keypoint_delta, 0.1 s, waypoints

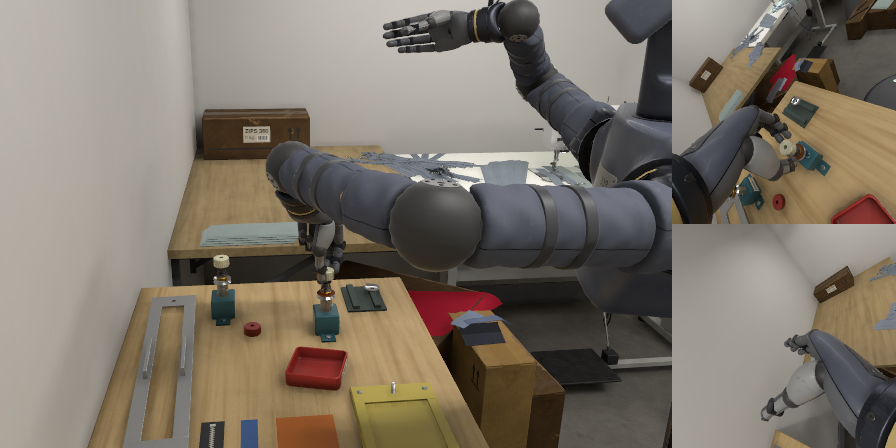R 118 84 1347, -96 17 -20, -20 4 98, 96, tips 15 -12 123, 21 106 124, 4 106 125, -13 107 122, -28 104 102. L -11 438 1021, 0 100 0, -31 0 -95, 29, tips 15 -25 124, 24 -69 125, 6 -69 126, -10 -40 66, -22 -39 59. Base. Camera 545, 0 33 94, 100 -1 0

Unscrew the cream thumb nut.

R500500501 L501499501473500518523501481t499500500i500500500m500501500r500499499l500500500 B500500500
